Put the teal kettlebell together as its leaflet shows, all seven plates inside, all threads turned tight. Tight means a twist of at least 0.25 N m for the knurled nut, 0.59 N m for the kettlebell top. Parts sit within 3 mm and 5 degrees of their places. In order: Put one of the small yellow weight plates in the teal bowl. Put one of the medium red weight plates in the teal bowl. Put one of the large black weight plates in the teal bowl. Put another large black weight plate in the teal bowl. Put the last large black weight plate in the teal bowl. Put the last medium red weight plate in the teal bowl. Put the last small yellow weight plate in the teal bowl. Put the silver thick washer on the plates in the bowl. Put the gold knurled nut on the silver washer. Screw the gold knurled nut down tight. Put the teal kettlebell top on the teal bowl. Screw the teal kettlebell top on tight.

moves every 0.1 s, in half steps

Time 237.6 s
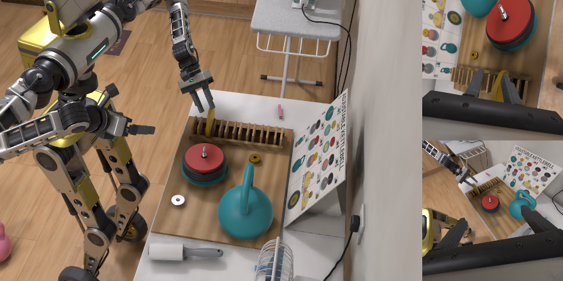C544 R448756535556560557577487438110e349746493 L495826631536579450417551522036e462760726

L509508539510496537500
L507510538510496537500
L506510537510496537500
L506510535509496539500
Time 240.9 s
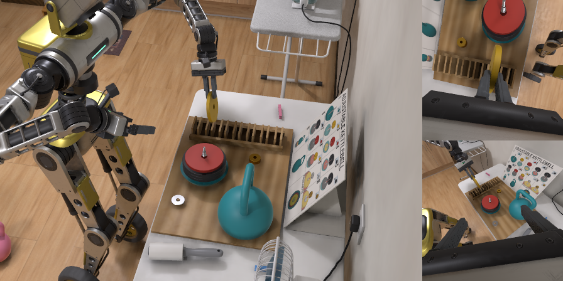C544 R448756535556560557577487438110e349746493 L498818636512590459405523522012e464757724

L502484462489506465500
L500484462488506467500
L498486461488506467500
L495488461490504468500
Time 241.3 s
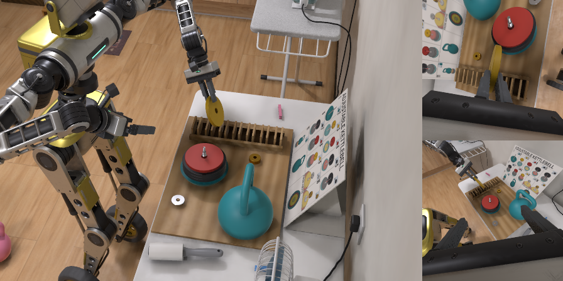C544 R448756535556560557577487438110e349746493 L498816627533581452415548522012e464759724

L494492463490504468500e508518489
L493494462489504465500e509524487
L491498461487504464500
L487502464489504465500
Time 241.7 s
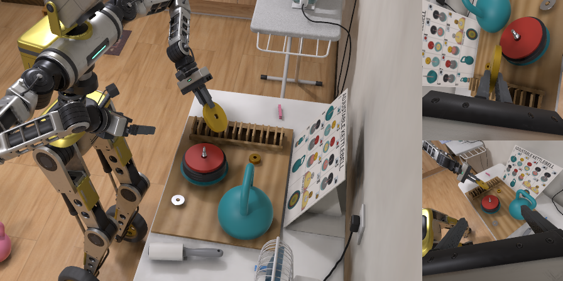C544 R448756535556560557577487438110e349746493 L497816619551566445431570519012e466766721

L483504464489502465500
L482506461489500465500
L480510460489500465500
L481512463488500462500
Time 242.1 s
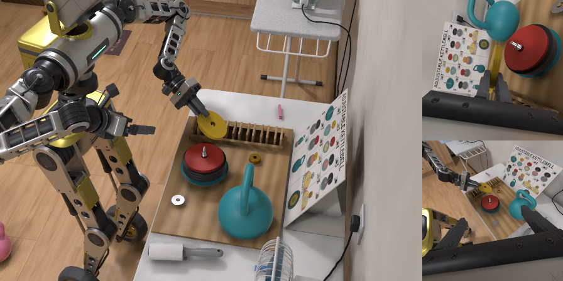C544 R448756535556560557577487438110e349746493 L493819610566547441451586514012e465781715

L481512463488500462500
L482510461490498463500
L482510461489496465500
L480512460489498465500
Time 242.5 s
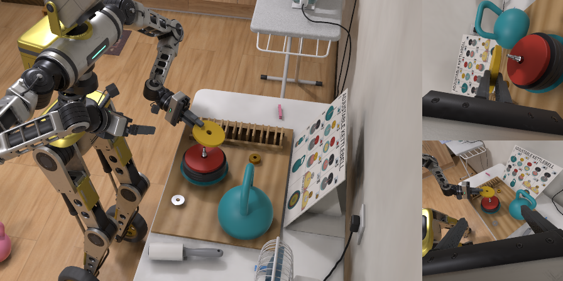C544 R448756535556560557577487438110e349746493 L489823602577524440475597506012e460796706

L482512461490498463500
L484510462490496463500
L485506469491498470500
L487502477493500478500e493520469
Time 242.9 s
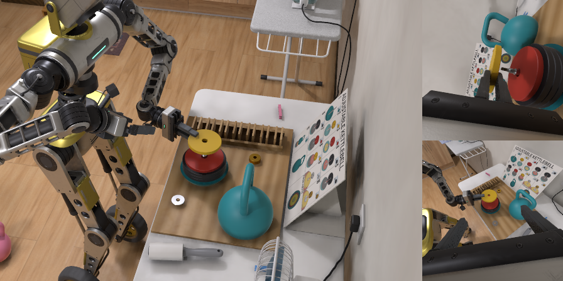C544 R448756535556560557577487438110e349746493 L486826595581504441496600500012e454807697

L495498488496498486500e501508480
hold
hold
hold
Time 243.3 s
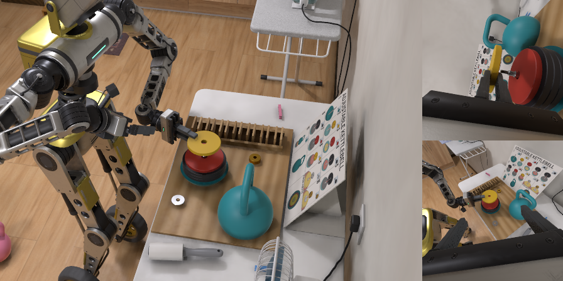C544 R448756535556560557577487438110e349746493 L485826594581500442500600499012e454808694

L501512503499500497500
L501528503
L499536502
L500534500499500497515
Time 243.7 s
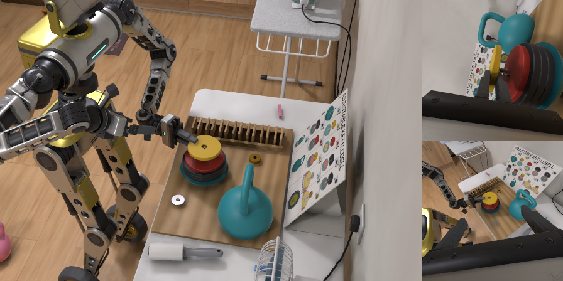C544 R448756535556560557577487438110e349746493 L485833594581500442500600500012e453809693

L498520499
hold
hold
hold
hold
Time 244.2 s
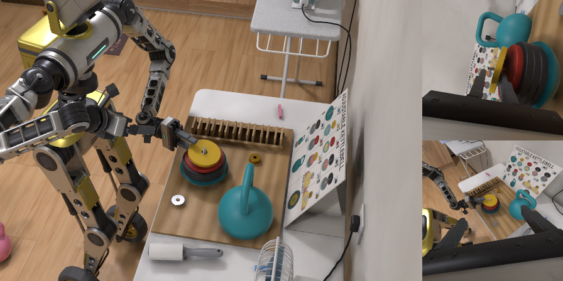C544 R448756535556560557577487438110e349746493 L485834594581499442501600500027e452809692

R506524505500508504460 L492498523
R512552511497516510460 L486494544499500502508
R518578518497522514460 L487474550502502510500
R522598523497528519500 L494454542506504519500
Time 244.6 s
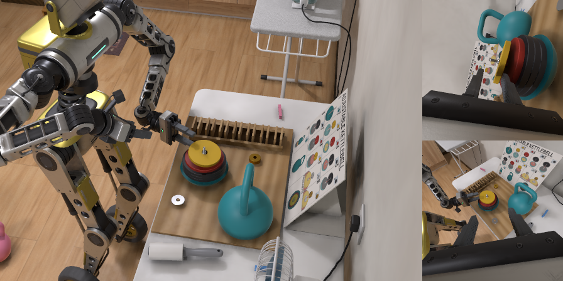C544 R450766538558564550571491430062e350747492 L483832601581502441498600500036e452805700

R524606524496532520500 L505448530507504529500
R524606524497532519500 L511458522509502534500
R524604524495532518500 L516470522509502534500e531452532
R524604524494532520500 L515484528509502534500e531446532
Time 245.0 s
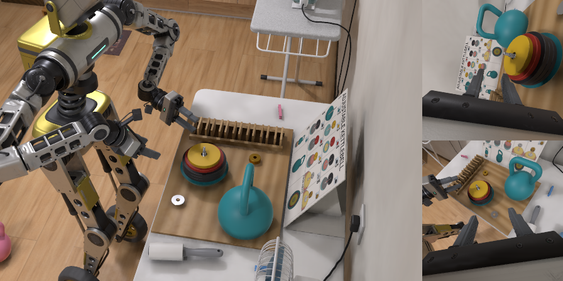C544 R455790543557574535554498416062e360756490 L485822607576525440474596507035e457795709

R525606522496532520500 L516494533511500535500
R523606521496532520500 L517500536510500537500
R523606521494534520500 L519502537510502537500
R522604523494534520500e574574527 L518504539510500537500
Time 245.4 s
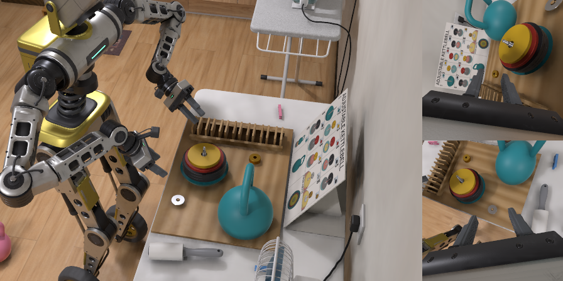C544 R461813548552583519532502405062e377772492 L489822615566549442449585514035e462781717

R522604523495532518500e567570535 L518506539511500535500
R522606523495532518500e562570542 L519506537511500535500
R519606524496532520500 L520504540510500537500
R517600523496530520500 L520502540510498537500
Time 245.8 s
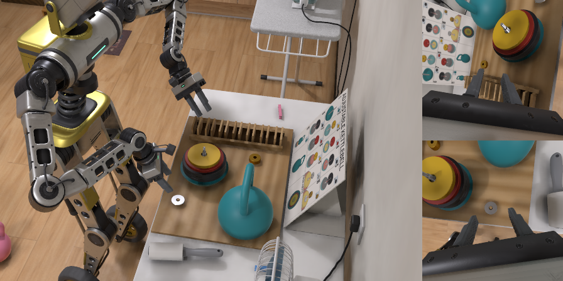C544 R465834553543590506511502401062e390788501 L492823622552567447431570520035e464767722

R513580518497524514500 L521500538510498537500
R509556514497518510500 L521498538510498537500
R505530507 L521496538508496536500
R501510503499502502500 L521494538508496536500
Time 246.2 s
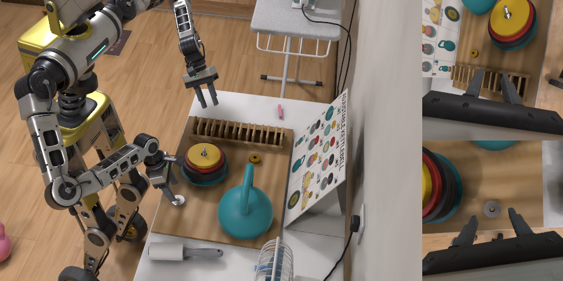C544 R468850557534594498494500400062e396795508 L498822632530583453413544522035e463758725

L521492538510496537500
R500498500 L521490538510496537500
L520490535510496537500
L519488533508496536500
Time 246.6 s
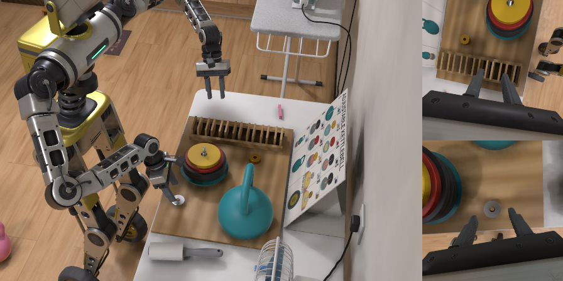C544 R467850557534594498494500400062e397795508 L503820640508592460404517522035e464757724

L516488526507496531500
L512490520505496521500
L505496512503498511500
hold
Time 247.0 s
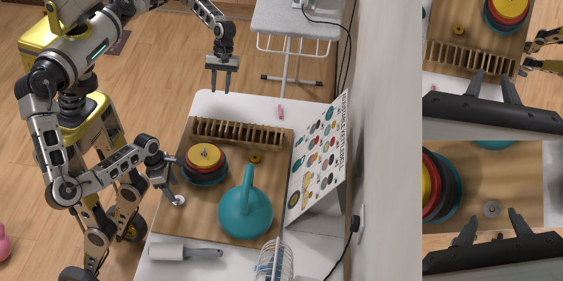C544 R467850557534594498494500400062e396795508 L505818645493593464402500520035e467758722

hold
hold
R504512500
R509524500
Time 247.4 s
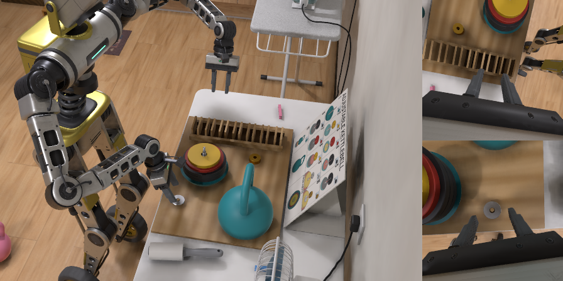C544 R468851557534594498494500400062e397796509 L505818645493593464402500520035e467758722

R512534499
R513538500
R512536502
R510526503
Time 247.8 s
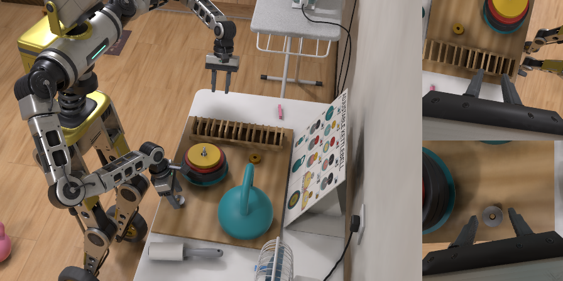C544 R471859557534594498494500400062e398798511 L505818645493593464402500520035e467758722

R504514500
R501504498
hold
R500500500500500500460
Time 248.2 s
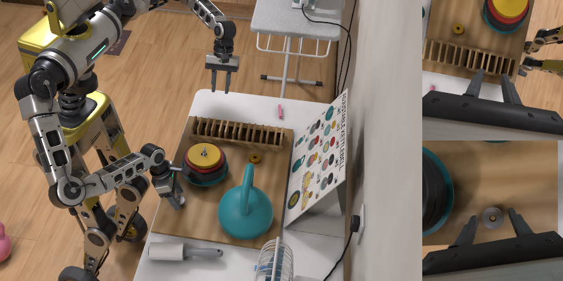C544 R471861557534594498494500400060e398799512 L505818645493593464402500520035e467758722

R500500500500500500460
R500500500500500500460
R500500500500500500490
R500496500500500500490
R500482500502498501490
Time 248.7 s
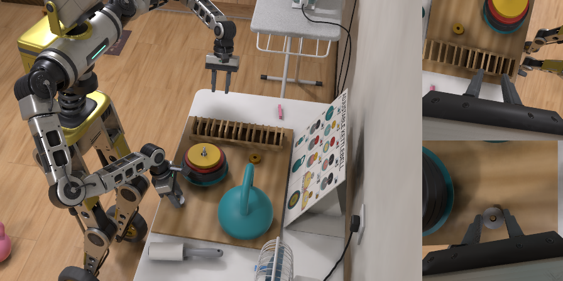C544 R471860557534594498494500400043e398799512 L505818645493593464402500520035e467758722

R497462501
R486438501
R476422503
R464420504
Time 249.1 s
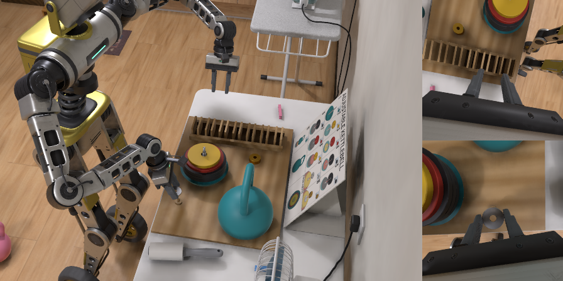C544 R468848557534594499495501400043e397795508 L505818645493593464402500520035e467758722

R454424505
R445430505500500500500e483474476
R444436507e485474476
R454452505
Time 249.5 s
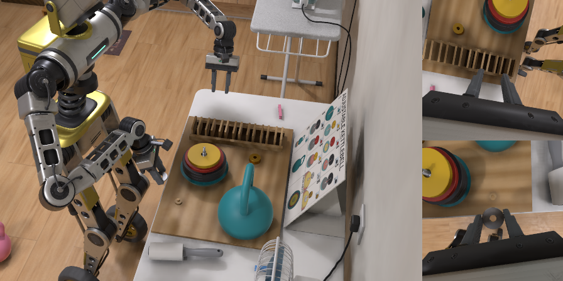C544 R457832559534594499495501400043e394790503 L505818645493593464402500520035e467758722

R469468504
R483486502
hold
R500500500500498500500
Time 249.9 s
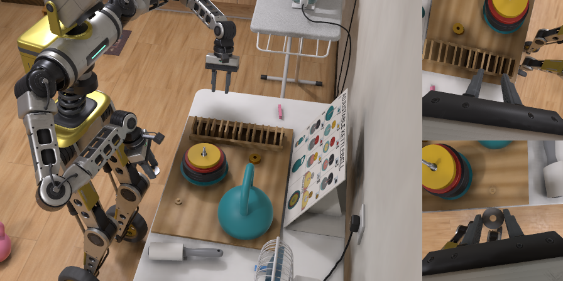C544 R453828559534594499495501400043e392788502 L505818645493593464402500520035e467758722

hold
hold
B500500501
B503500508
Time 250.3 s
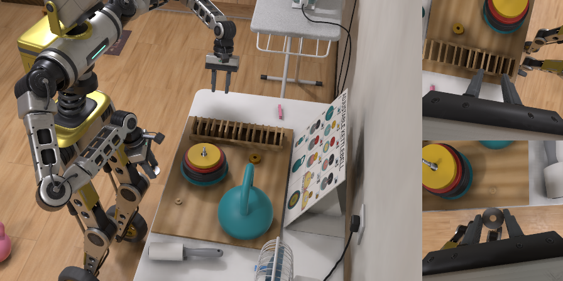C544 R453828559534594499496501400043e392788502 L505818645493593464402500519035e467758722

B507500522
L502500501 B512500538
B517501551
L501500503 B521501561
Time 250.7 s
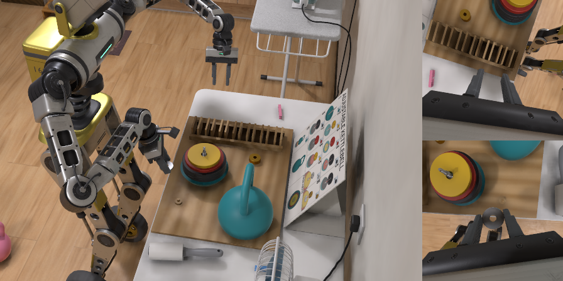C544 R465828566534594504509501400043e409788501 L506818658498593463400500507035e460758728

R502500501 B522501567
B523502570
B522502568
B520501563
